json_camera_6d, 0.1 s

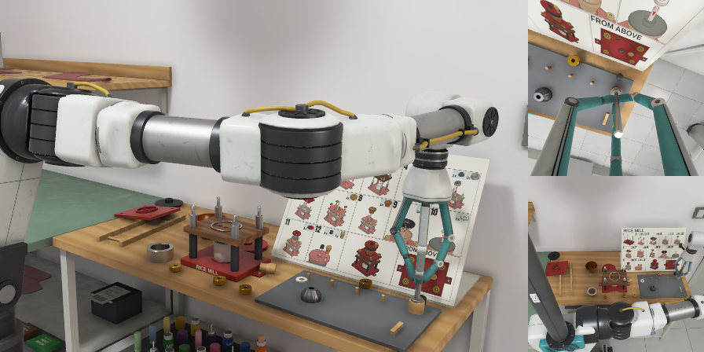R 279 180 1007, -2 97 23, 69 18 -70, 5, tips 0 -8 199, 8 5 199, -8 5 199. Base. Camera 471, 2 -97 -22
{"arm": {"position": [0.279, 0.180, 1.007], "rotation": [0.719, -0.140, 0.681, 0.695, 0.178, -0.697], "gripper": 0.005, "thumb": [0.000, -0.008, 0.199], "index": [0.008, 0.005, 0.199], "middle": [-0.008, 0.005, 0.199]}, "base": [0.000, 0.000, 0.000]}

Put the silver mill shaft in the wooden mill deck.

{"arm": {"position": [0.274, 0.155, 1.005], "rotation": [0.719, -0.140, 0.681, 0.695, 0.178, -0.697], "gripper": 0.000, "thumb": [0.000, 0.002, 0.196], "index": [-0.004, -0.002, 0.194], "middle": [0.003, -0.002, 0.194]}, "base": [0.000, 0.000, 0.000]}
